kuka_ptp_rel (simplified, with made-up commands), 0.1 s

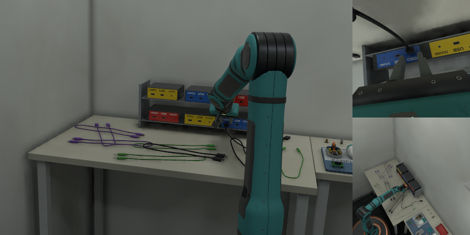R joints -19 0 117 -50 21 61, 763 174 86, 78 -3 -63, 3 100 0, 29. Camera -1082 0 565, 95 20 -25, 21 -98 4

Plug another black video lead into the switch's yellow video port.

PTP_REL {A1 -2.47, A2 -1.19, A3 0.74, A4 -4.65, A5 5.16, A6 8.42}
